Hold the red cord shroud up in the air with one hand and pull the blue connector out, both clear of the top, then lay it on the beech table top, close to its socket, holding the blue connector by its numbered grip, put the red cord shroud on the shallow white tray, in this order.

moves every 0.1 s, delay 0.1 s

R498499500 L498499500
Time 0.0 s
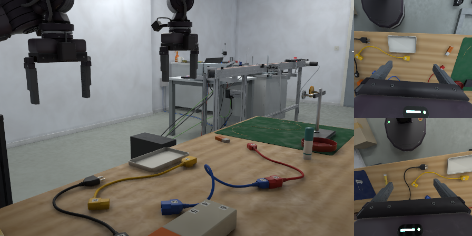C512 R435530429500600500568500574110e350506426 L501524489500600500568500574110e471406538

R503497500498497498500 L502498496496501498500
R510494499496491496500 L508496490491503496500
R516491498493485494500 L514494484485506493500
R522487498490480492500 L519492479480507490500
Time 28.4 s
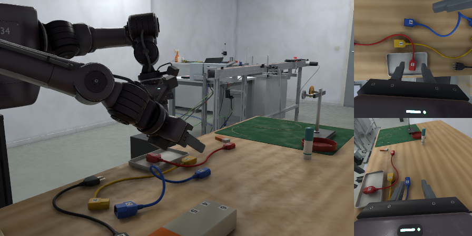C512 R509558435561556555567500426045e393494384 L486559472515597484428500431045e467491556

done
